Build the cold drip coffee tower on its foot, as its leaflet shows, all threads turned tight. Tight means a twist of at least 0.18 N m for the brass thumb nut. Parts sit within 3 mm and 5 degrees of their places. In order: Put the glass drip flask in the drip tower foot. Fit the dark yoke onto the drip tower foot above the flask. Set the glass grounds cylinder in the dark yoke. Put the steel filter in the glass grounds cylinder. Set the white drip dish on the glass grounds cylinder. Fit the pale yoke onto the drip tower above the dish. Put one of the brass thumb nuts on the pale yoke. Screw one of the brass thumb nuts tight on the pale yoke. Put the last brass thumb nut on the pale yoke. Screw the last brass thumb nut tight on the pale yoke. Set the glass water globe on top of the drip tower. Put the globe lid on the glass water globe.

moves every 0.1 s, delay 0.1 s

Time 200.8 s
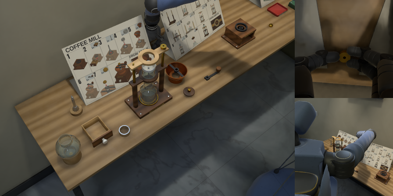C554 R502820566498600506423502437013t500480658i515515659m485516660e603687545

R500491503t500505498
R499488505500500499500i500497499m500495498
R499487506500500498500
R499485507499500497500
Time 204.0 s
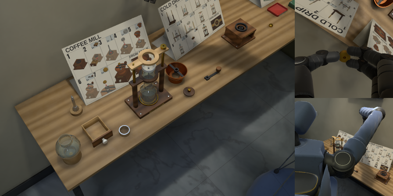C554 R504738574496600509467507406013t500480658i515515660m485516660e616633549

R499485473499473499500e499488492
R498486472499473499500e498487490
R498488472499472500500e497488491
R498489471499472500500e497494493
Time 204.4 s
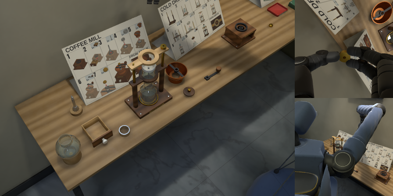C554 R503732563495600506505506400013t500480658i515515660m485516660e617625547

R498490472500472499500e496502495
R498491472500471499500m500493496
R497492472499471499500
R496493471499471499500
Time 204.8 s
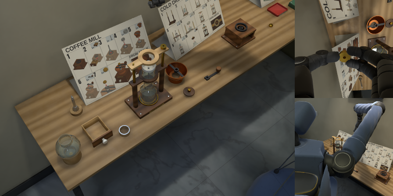C554 R502729550494600502549505413013t500480658i515515660m485515660e617621544

R496494471500471500500e491503492
R496494471500470500500e490505492
R497496472500470499500
R496496471500470499500
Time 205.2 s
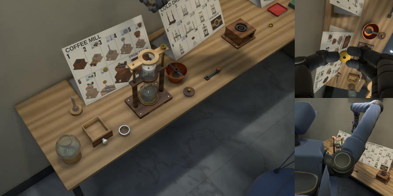C554 R500727540494600500578505437013t500480658i515515660m485515660e615620542

R496496470500470499500e487503487
R496496470500470500500e487504488
R496498470500469500500e486501484
R495499470500469500500e485499480
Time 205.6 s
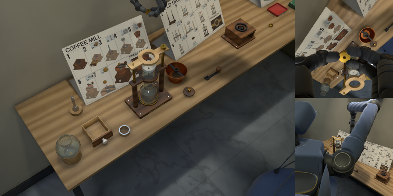C554 R498726527496600497598504482013t500480658i515515660m485515660e611618535

R495498470500469500500e484505483
R495498469500468500500e484505483
R495500469501468500500e484501479
R495501469501468500500e483498475
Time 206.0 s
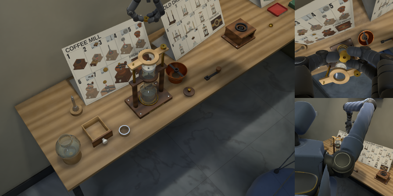C554 R495726514498600496596503528013t500480658i515515660m485515660e606617528

R495501468501468500500e483505479
R495501468501468500500e484507480
R495503468500467500500e484505478
R494503468500467500500e484508479
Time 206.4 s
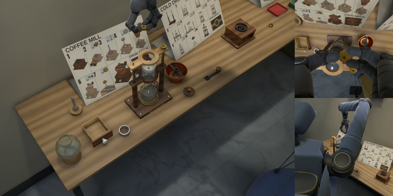C554 R493728502500600497573502568013t500480658i515515660m485515660e601617520

R494504466501467500500e484507478
R494506466501467501500e484506476
R494506465501467501500e485508478
R495508465501467501500e485510479
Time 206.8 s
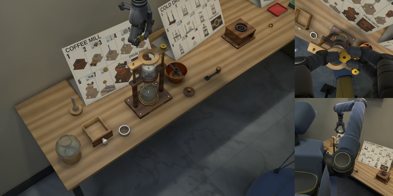C554 R490730490501600498539501592013t500480658i515515659m485515660e597617513

R495509465500467501500
R496510467500470501500
R496510470500473501500
R497507477500480501500
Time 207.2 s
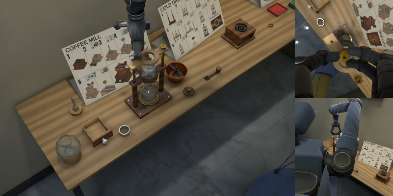C554 R488734476501600499493501600013t500480658i515515659m485515660e593618504

R499504484500487501500
R500502492500494500500
R501500497
hold
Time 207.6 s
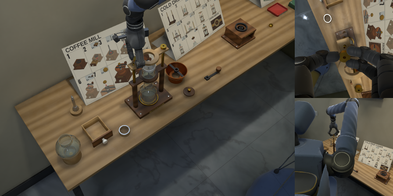C554 R487737470500600500471500596013t500480658i515515659m485515660e591618499

hold
R498500498
R495501497500500499500
R494502496500500498500
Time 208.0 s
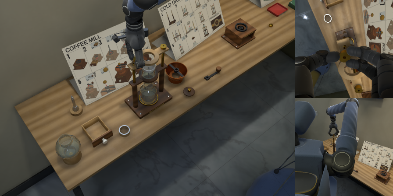C554 R486737469501600499472501596013t500480658i515515659m485515660e591618499

R494502496500500498500
hold
hold
hold
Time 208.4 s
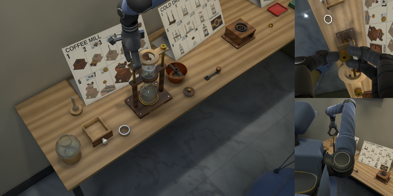C554 R484739468503600499472502596013t500480658i515515659m485515660e588621494

hold
R501499498t500506497i500496498m500495498
R500500498
R500501498
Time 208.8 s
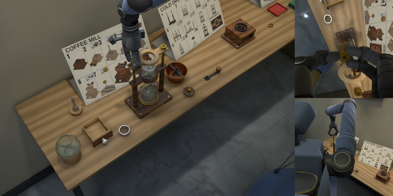C554 R484738469503600499472502596013t500480658i515515659m485515660e588621495

R501502498
R502503499
R502503499
R501502499
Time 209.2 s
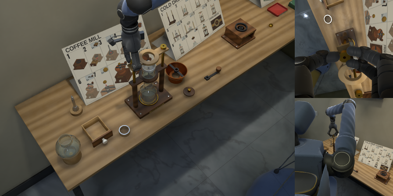C554 R484740469503600499472502596013t500480658i515515659m485516660e588622495

R501502498
R501502498
Rt500504498i500498499m500496498
hold
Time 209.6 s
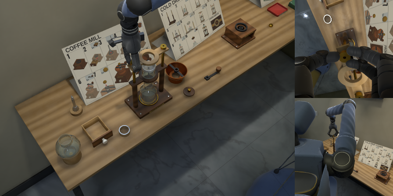C554 R484741468503600499472502596012t500480658i515515659m485515660e588622495

Rt500505498i500497499m500495498
hold
R502500499500502500500t500506497i500496498m500494497
R502500499500508501500t500507497i500495498
R501500499500516501500
R501500499501528501500m500494498
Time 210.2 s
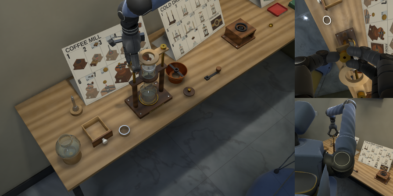C554 R484741468502600499479501598012t500480658i515515659m485515659e588623495

R501500498501539501500
R501500498501548501500
R501500499501552501500
R501500499501554501500
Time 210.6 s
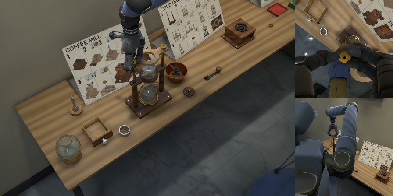C554 R483741468501600500535500594012t500480658i515515659m485515660e587627500

R501500498500554500500
R501500498500554500500
R501500498500554500500
R501500498500555500500
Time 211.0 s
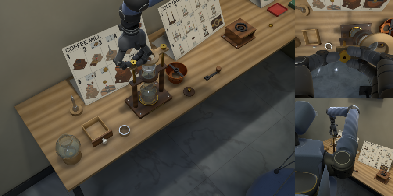C554 R483741469500600500591500543012t500480658i515515659m485515660e586635504

R501500498500554500500
R501500498500554500500e495516499
R501500498500553500500
R501500498500551500500
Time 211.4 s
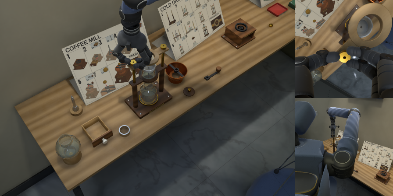C554 R483741469500600500591500459012t500480658i515515659m485515660e585642507

R501500498500551500500e494513496
R501500498500550499500e496507494
R501500498500550499500e496505493
R501500498500549500500e496505495
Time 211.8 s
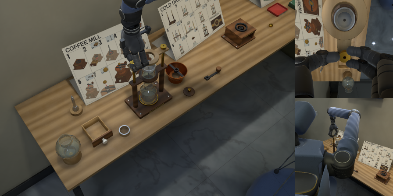C554 R483741469500600500549500413012t500480658i515515659m485515660e585644508

R500500498500550500500e496506495
R500500498500549500500e497504495
R501500498500550500500e496503494
R500500498500550500500e497503495
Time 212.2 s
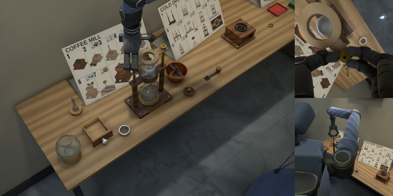C554 R484742469500600500481500402012t500480658i515515659m485515660e585645508

R500500498500550500500e497503495
R500500498500551500500e497504495
R500500498500550500500e497504495
R500500498500550500500e497504495
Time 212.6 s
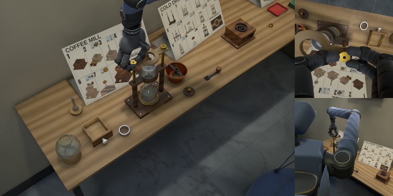C554 R484742469500600500421500438012t500480658i515514659m485515660e585644508

R500500499500550500500e496506495
R501500499499549500500e497504497
R501500499499549500500e497504497
R500500499500545500500e497501494
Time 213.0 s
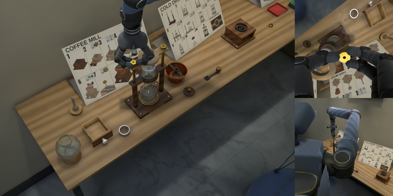C554 R484742469500600500400500504012t500480658i515514659m485515660e585645508

R500500498500535500500e498495492
R501500498500526500500e499489491
R501500499500521500500e499488490
R501499499500517500500e499490491
